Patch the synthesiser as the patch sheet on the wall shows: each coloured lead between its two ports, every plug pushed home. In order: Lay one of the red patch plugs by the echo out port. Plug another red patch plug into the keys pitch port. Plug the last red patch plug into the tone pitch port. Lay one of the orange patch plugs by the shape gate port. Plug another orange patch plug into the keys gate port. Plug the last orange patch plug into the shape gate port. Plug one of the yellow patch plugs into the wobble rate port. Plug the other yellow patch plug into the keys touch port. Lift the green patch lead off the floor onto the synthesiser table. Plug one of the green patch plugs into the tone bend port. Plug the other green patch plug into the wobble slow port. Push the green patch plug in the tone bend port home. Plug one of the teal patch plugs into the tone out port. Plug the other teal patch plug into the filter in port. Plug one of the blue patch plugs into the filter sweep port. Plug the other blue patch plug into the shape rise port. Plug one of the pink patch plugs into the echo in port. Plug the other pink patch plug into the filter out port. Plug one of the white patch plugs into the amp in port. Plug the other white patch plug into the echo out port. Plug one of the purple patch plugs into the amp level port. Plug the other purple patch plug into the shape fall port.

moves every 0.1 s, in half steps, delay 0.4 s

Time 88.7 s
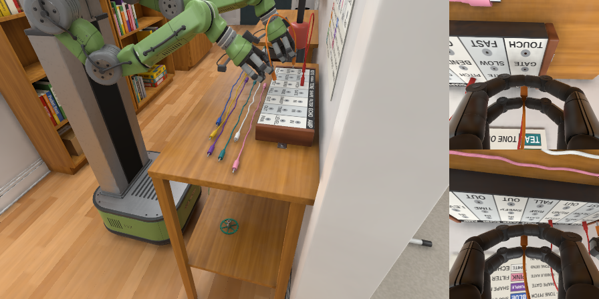C538 R534575440576564492510500599000t518495631i518504632m482508630r482491631e414562439 L560582489552584485528500596000t518505631i518496632m482491630r482509630e456537523

L498508498
L498510500
L496510500
L496512500
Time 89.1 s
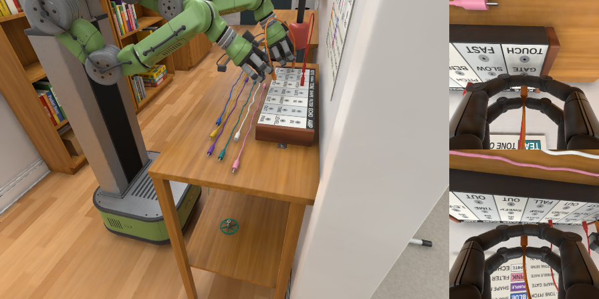C538 R534575440576564492510500599000t518495631i518504632m482508630r482491631e414562439 L560585489552584485528500596000t518505631i518496632m482491630r482509630e455539523

R500500500
hold
hold
hold
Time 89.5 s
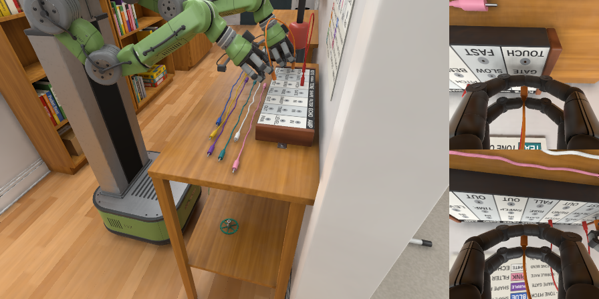C538 R534575440576564492510500599000t518495631i518504632m482508630r482491631e414562439 L560586489553584485528500596000t518505631i518496632m482491630r482509630e454539523

L496512500
L498518500
L498526502
L496532502502500502500
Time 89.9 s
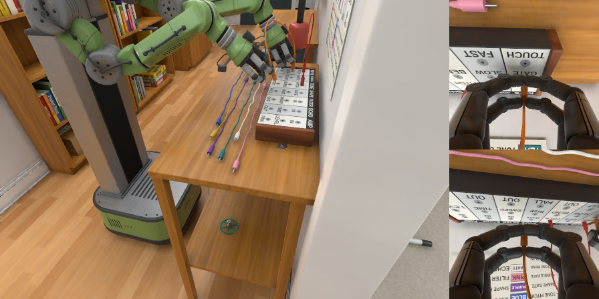C538 R534575440576564492510500599000t518495631i518504632m482508630r482491631e414562439 L560586489553584485528500596000t518505631i518496632m482491630r482509630e454540523

L494536503m500527479
L494532503
L492530503
hold
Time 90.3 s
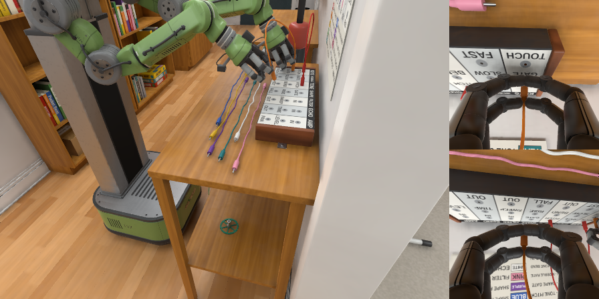C538 R533575440576564492510500599000t518495631i518504632m482508630r482491631e414562439 L561587489554583484528500596000t518505631i518496632m482491630r482509630e455540523

L492522503
L494512503
L496506500
L498502500
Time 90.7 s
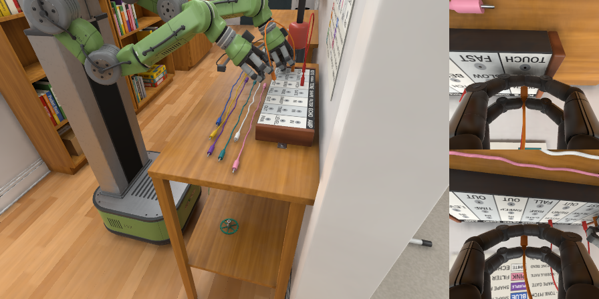C538 R533575440576564492510500599000t518495631i518504632m482508630r482491631e414562439 L561588489555582485528500596000t518505631i518496632m482491629r482510630e454541523

hold
L498502500
hold
hold
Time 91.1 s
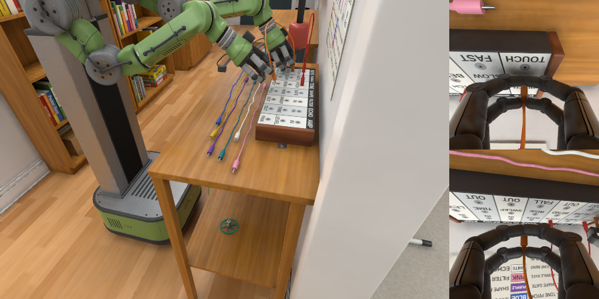C538 R534575440576564492510500599000t518495631i518504632m482508630r482491631e414562439 L561588489553583485528499596000t518505631i518496632m482491630r482510630e454540523

Lt500483486i500527477m500525481r500475481
Lt500493493i500513489m500513491r500486491
Lt500506499i500495497m500499498r500501498
Lt500511500i500488499m500493500r500506500
Lm500492501r500508501
Lt500506501m500492502r500508502
Lm500497501r500503501
hold
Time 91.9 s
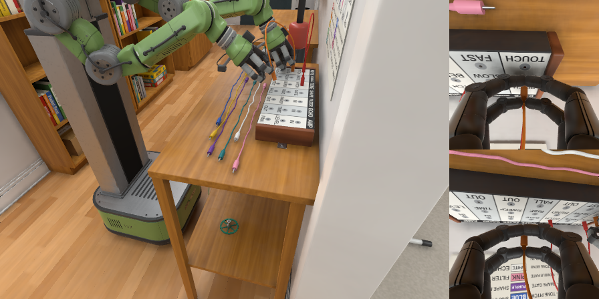C538 R534575440576564492510500599000t518495631i518504632m482508630r482491631e414562439 L561588489553584485528499596000t518507630i518495630m482491630r482509630e454540523

R498498504500502504500 L494494501m500501500r500499500
R497498510501506510500 L490488503
R496496517504508514500 L483480506
R496496523504510520500 L471474509
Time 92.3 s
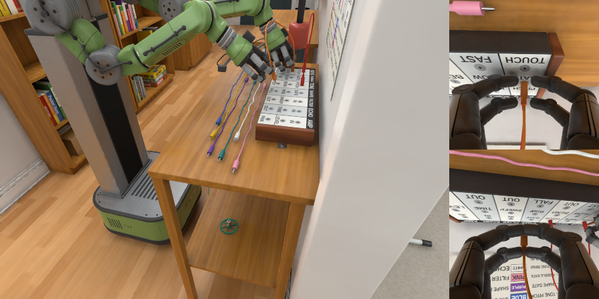C538 R534575440576564492510500599000t518495631i518504632m482508630r482491631e414562439 L561589489553584485528499596016t518516631i518484631m482483630r482517631e454540523

R495496525503512524500 L459472512
R495494527503514526500 L448470518500502498500
R499496526503512526500 L453470529497504494500
R506496521502510522500 L472472541495508489500
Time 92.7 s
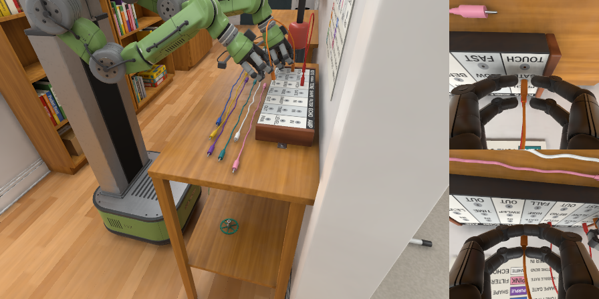C538 R533575442572569490514500599000t518495631i518504632m482508630r482491631e417561440 L559586489553584485528499596016t518516631i518484631m482484630r482516631e453540524

R519498512502508516500 L499474550490514481500
R534500500501506512500m500476480 L525474560489518473500
R547502491 L537476558489516471500
R555504486500502502500 L535482548489514475500
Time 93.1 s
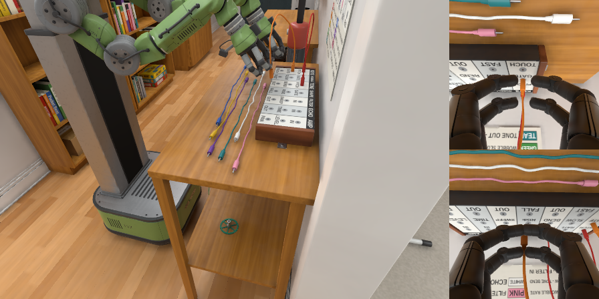C538 R533575447557581486523501597000t518495631i518504632m482508630r482491631e428556443 L549580494554582484529499596016t518516631i518484631m482484630r482516631e442540528

R558506482 L524486534494510483500
R558504482
R553506484 L498496502500500498500
R543510485
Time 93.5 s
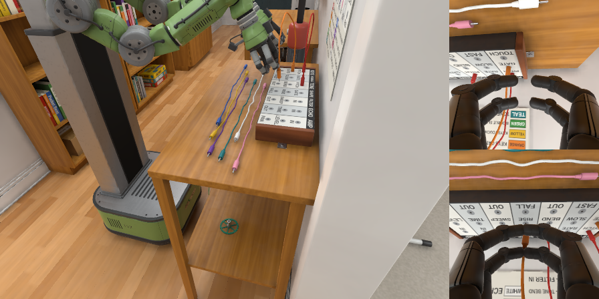C538 R540575448549586484527502596000t518495631i518504632m482506629r482493630e439551445 L553574505565570471540501592016t518516631i518484631m482484630r482516631e437543532

R531512489
R519512492
R508510495
hold
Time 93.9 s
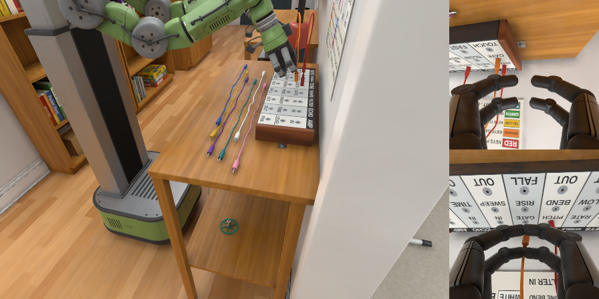C538 R552577444548586484528503596000t518495631i518504632m482506629r482493630e449546445 L557573509569564466544500590016t518516631i518484631m482484630r482516631e437544532

hold
R498498500
hold
hold
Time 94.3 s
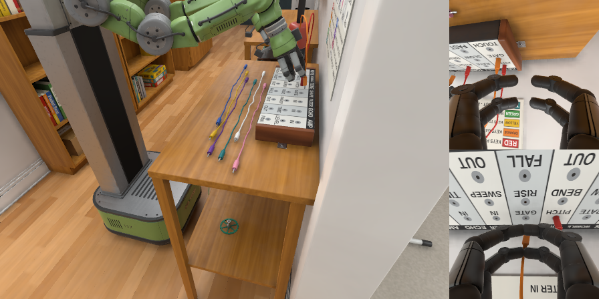C538 R558580443548586484528502596000t518495631i518504632m482506629r482493630e453544444 L557573509569564466544500590016t518516631i518484631m482484630r482516631e437544532

hold
hold
hold
hold
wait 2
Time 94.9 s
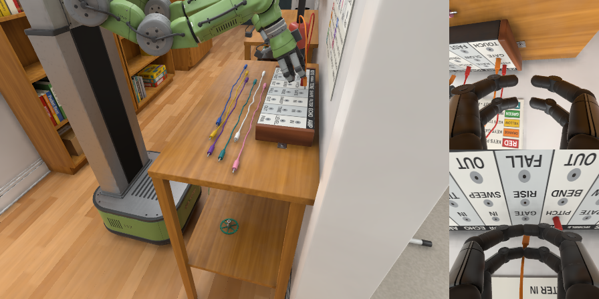C538 R558580443549586484528502596000t518495631i518504632m482506629r482493630e453544444 L557573509569564466544500590016t518516631i518484631m482484630r482516631e437544532

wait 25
R494498501492500505500
R492498503485500510500
R492498505483498512500
R490502503485498512500
R494504501
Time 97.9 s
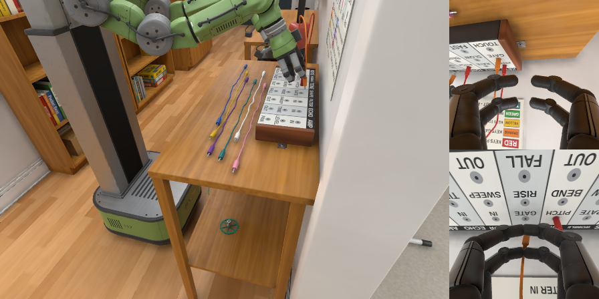C538 R557580443548586483528503596000t518495631i518504632m482506629r482493630e452544444 L557573509569564466544500590016t518516631i518484631m482484630r482516631e437544532

R496506500
R496508498498502500500
R498508498
R498510498500500500500
